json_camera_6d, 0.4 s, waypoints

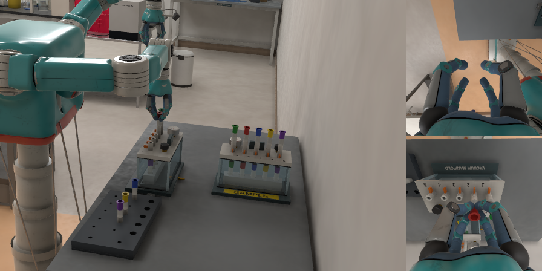R -141 -61 1643, -5 94 35, 80 -17 58, 8, tips 0 -9 123, 10 0 122, 0 13 123, -12 0 123. L -197 -361 1990, -9 93 35, 59 33 -74, 36, tips 0 25 123, 25 0 123, 0 -25 123, -25 0 123. Base. Camera 1555, 8 -93 -36
{"right": {"position": [-0.141, -0.061, 1.643], "rotation": [-0.603, -0.306, 0.737, 0.796, -0.168, 0.581], "gripper": 0.008, "thumb": [0.000, -0.009, 0.123], "index": [0.010, 0.000, 0.122], "middle": [0.000, 0.013, 0.123], "ring": [-0.012, 0.000, 0.123]}, "left": {"position": [-0.197, -0.361, 1.990], "rotation": [0.804, -0.145, 0.577, 0.588, 0.334, -0.737], "gripper": 0.036, "thumb": [0.000, 0.025, 0.123], "index": [0.025, 0.000, 0.123], "middle": [0.000, -0.025, 0.123], "ring": [-0.025, 0.000, 0.123]}, "base": [0.000, 0.000, 0.000]}

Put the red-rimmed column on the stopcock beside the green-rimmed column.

{"right": {"position": [-0.141, -0.062, 1.643], "rotation": [-0.602, -0.307, 0.737, 0.796, -0.169, 0.581], "gripper": 0.017, "thumb": [0.000, -0.015, 0.123], "index": [0.015, 0.000, 0.122], "middle": [0.000, 0.017, 0.123], "ring": [-0.017, 0.000, 0.123]}, "left": {"position": [-0.197, -0.361, 1.990], "rotation": [0.804, -0.145, 0.577, 0.588, 0.333, -0.737], "gripper": 0.036, "thumb": [0.000, 0.025, 0.123], "index": [0.024, 0.000, 0.123], "middle": [0.000, -0.025, 0.123], "ring": [-0.024, 0.000, 0.123]}, "base": [0.000, 0.000, 0.000]}
